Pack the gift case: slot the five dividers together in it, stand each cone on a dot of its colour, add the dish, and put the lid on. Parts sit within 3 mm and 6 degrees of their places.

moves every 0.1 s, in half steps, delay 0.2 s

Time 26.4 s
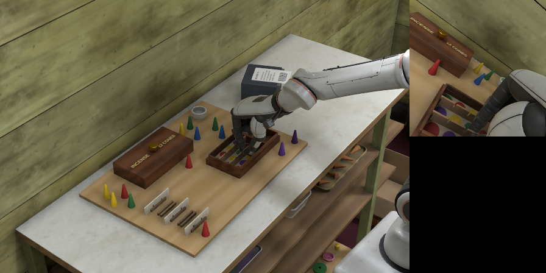C536 R523780626492599506427490567000t521554677i523579679m509563591r486560582l469558574e635682551

Ri499504500m500497505r500500504l500500504
Rt500497500m500497507r500498508l500499505
Rm500497506l500500504
Rm500499505r500499503
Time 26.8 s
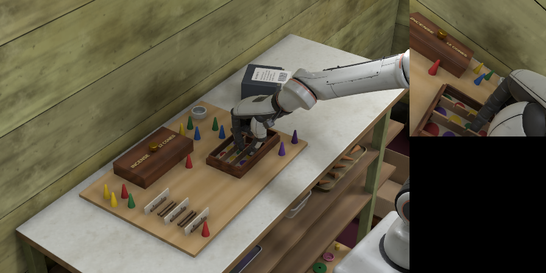C536 R523780626492599506427490567000t521552677i523582678m509561596r486559586l469558578e635682551

Rt501498500r500500503l501500502
Rt501499500i500499500m500500503r500500503l501500502
R500490500m499501503
R498474499r500499502l500499502
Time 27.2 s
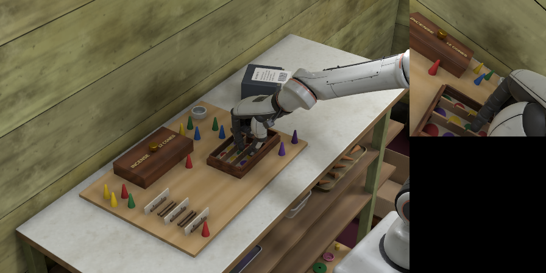C536 R523780626492599506427490567000t521551677i522583679m509559601r486558592l469557581e635682551

R482466484m500501502
R460468466t500501500m500502502
R442478450l501499501
R429486435
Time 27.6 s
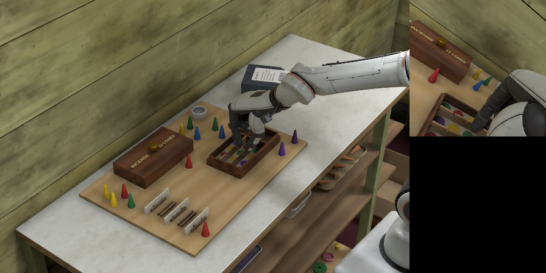C536 R518774622492599506427490567000t522550677i523582679m509561604r486557593l469556583e636682551

R426496426l501499501
R434502424
R441504417498498499500
R446504413
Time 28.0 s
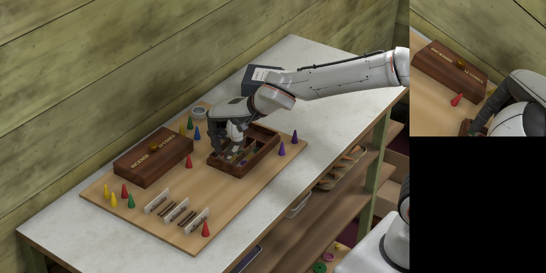C536 R503772607492599507427490567000t522551677i523582679m509562605r486557594l470555584e630681556

R452504407
R464506405
R474506402
R479506400
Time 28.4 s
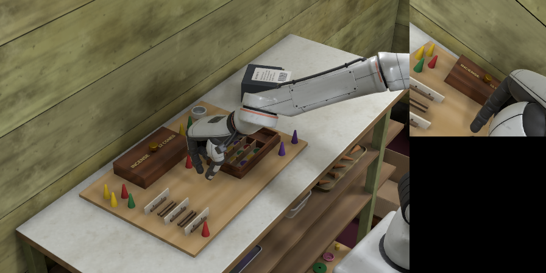C536 R492772586493600507427491567000t522551677i523582679m509562605r486557594l470555584e623681557

R488508406
R494510414
R498514435497498498500
R500518458
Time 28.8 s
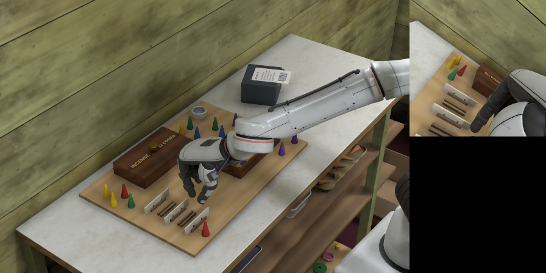C536 R489774563493600507426490567000t522551677i523582679m509562605r486557594l470555584e619681556

R502516478
hold
hold
hold
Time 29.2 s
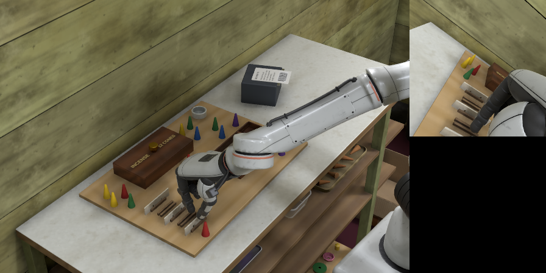C536 R489776559494600506426492567000t522551677i523582679m509562605r486557594l470555584e617682555

hold
R503514502
R503526502501500503500
R503532502
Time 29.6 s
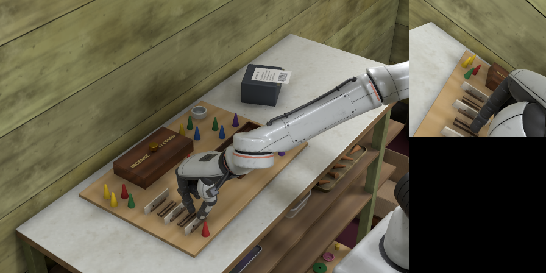C536 R489778559494600505426492567000t522551677i523582679m509562605r486557594l470555584e617682555

R503526502
R502516501
R502506501
hold
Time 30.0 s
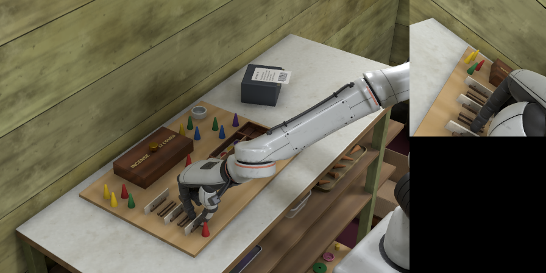C536 R489783559493600506426491567000t522551677i523582679m509562605r486557594l470555584e615682555

hold
Rt500504500i501494500
R502502501t500505500
Rt500505500i501493500
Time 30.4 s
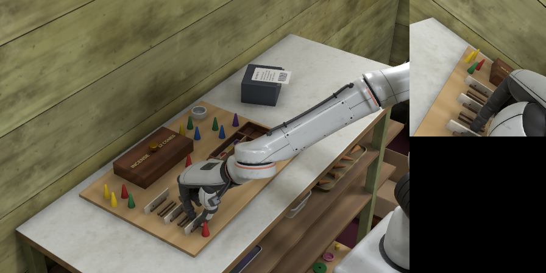C536 R489783559493600506426491567000t522552677i523581679m509562605r486557594l470555584e615682555

Rt500503499i501496499
Rt500509497i501490497m500500497r500500497l500501498
Rt500510496i501490496m500499495r500500496l501500496
Rt500511497i501490497r500500496l501501496
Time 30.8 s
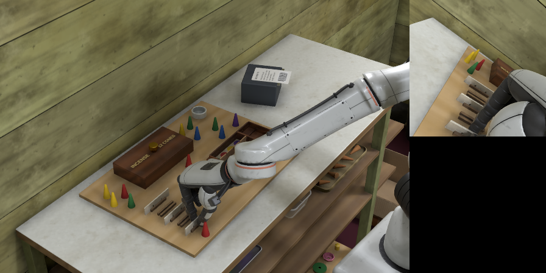C536 R489783559493600506426491567000t522555677i524575679m509562605r486557593l470555584e615682555

R502500501t501512497i502489496m500500495r500500496l501501496
R502486504i502488496m500500495r500500496l501501497
R505470508500496500500t501513496i502487495r500501496l500501497
R510470522500484500500t502514495i503486495m500500496r500501496l500501497
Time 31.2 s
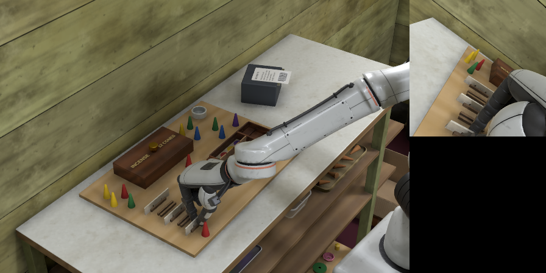C536 R489782559493600506426491566000t521556677i523575679m509562598r486557587l470557579e616682555

R515482537500472500500t502515495i503485494m500500496r500501496l500501497
R518490547500466500500
R520494548500464500500m500501496r499501497l500501497
R521496546500466500500
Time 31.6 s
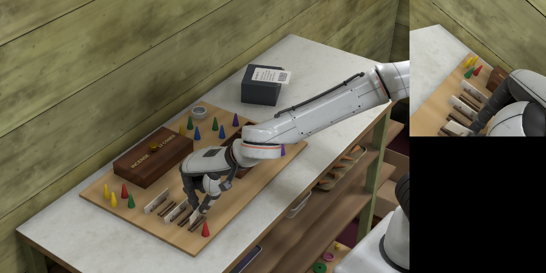C536 R492777566492600505415491552000t522556677i524575678m509562593r486558583l470558575e625681557

R520496540499470502500
R516496536499472502500m500501498r500502498l500501499
R513496532502476501500
R513498532502478501500
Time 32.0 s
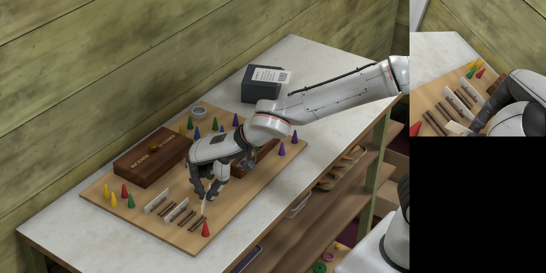C536 R495775575491600503405491530000t522557676i524575678m509563590r486559581l469559573e631681556

R514498530500476500500
R513498532500476500500
R513496532500476500500
R513498532500476500500
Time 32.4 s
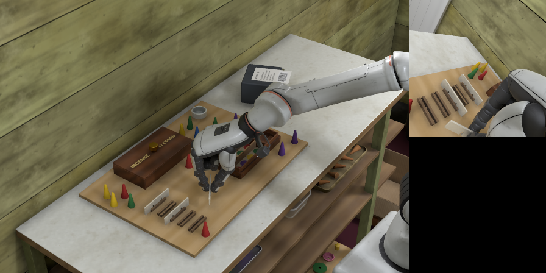C536 R498774582490599502401490513000t522557676i524575678m509564589r486560580l469560572e632681555

R514498534500472500500
R516496538500470500500
R518494544500468500500
R518494547500464500500
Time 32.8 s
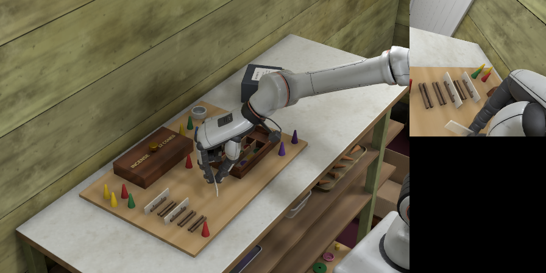C536 R501773590490599501401490492000t522557676i524575678m509564589r486560580l469560572e629681556

R519496549500462500500
R521496550500462500500
R521496550500464500500
R519496549501464498500
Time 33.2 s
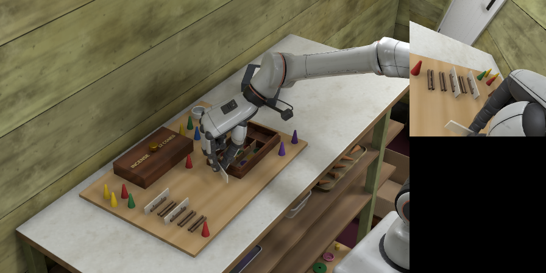C536 R505771600489599499407489465000t522557676i524575678m509564589r486560580l469560572e621681560

R521498550501462498500
R521498550501462498500
R520498548502464497500
R519500545502466497500
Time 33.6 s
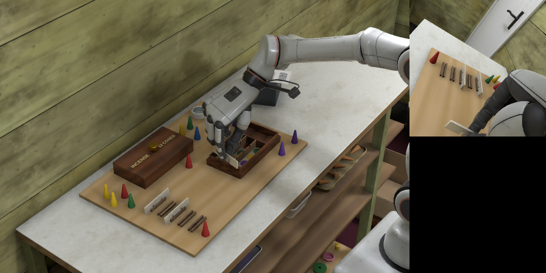C536 R509770612489599497422489438000t522557676i524575678m509564589r486560580l469560572e613683570

R516508536501474498500
R510518522499482497500
R507518511500490496500
hold
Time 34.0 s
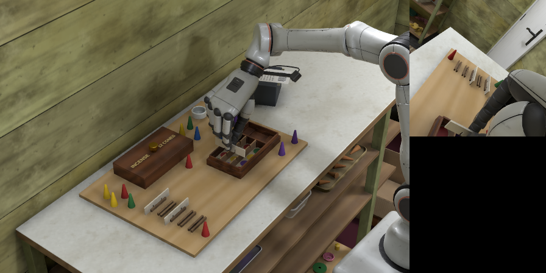C536 R512771618489599495434489426000t522557676i524575678m509564589r486560580l469560572e606686578

Rt503515495r499501499
R501502498
hold
R501506498502504504500
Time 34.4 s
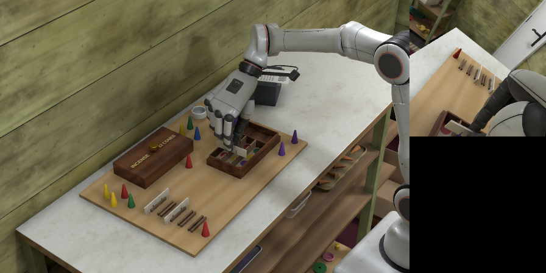C536 R512772619491599495435491425000t522556677i524575678m509564589r485561579l469560572e605686579

R504512498505510508500
R507514497505508508500
R505510496
R504508498
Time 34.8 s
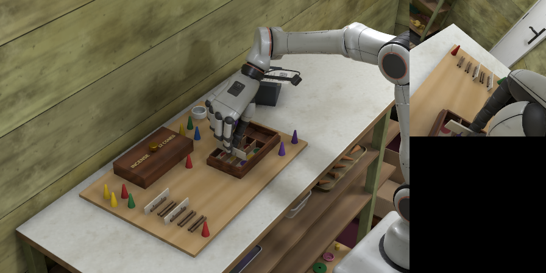C536 R512774619487599498432490428000t522556677i524575678m509564589r485561579l469560572e608685576

R504506498502500501500
R504504498
R504504498498500499500
R500504500494500494500
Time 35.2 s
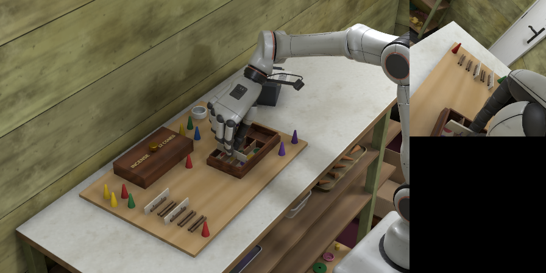C536 R512775618486599499431490428000t522556677i524575678m509564589r485561579l469560572e608685576

R498506503494500491500
R499506502495500492500
R500504500
hold
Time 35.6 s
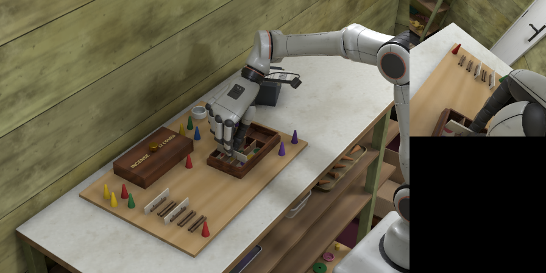C536 R512776619491600495431491428000t522556677i524575678m509564589r485561579l469560572e606686578

hold
R503506499500498500500
R500512500
R500516500500498500500
R503516499
